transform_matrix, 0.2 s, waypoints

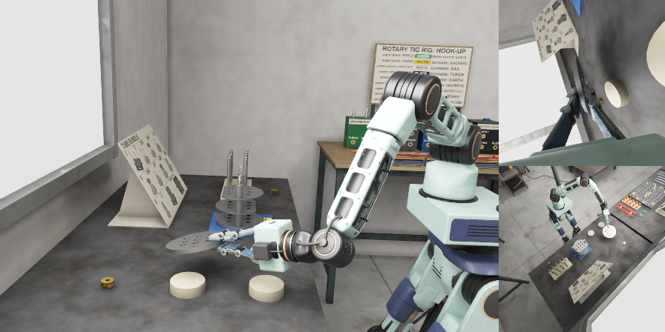R 640 235 963, 81 -55 -23, -19 13 -97, 10. Base. Camera 572 1150 1360, 1 -97 -23, -100 -2 4
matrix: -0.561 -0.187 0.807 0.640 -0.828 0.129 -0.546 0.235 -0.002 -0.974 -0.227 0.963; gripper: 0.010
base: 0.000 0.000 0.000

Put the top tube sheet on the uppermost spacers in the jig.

matrix: -0.584 -0.175 0.793 0.628 -0.812 0.137 -0.567 0.186 -0.009 -0.975 -0.222 0.988; gripper: 0.000
base: 0.001 0.000 0.000
